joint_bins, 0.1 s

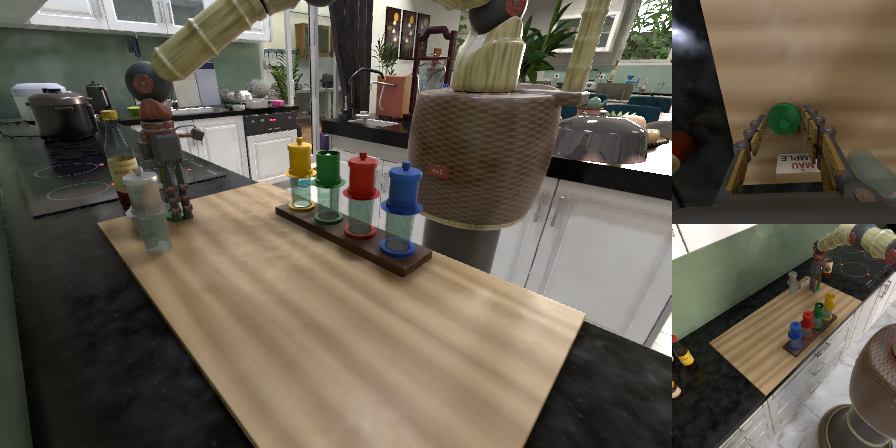R joints 27 71 16 37 1 55 -29, 748 -370 35, 0 1 -100, -3 100 1, 54. Torso joints 419. Camera 952 423 341, -61 -66 -43, -74 67 1

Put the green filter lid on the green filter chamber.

128 124 129 131 128 128 128 86 128
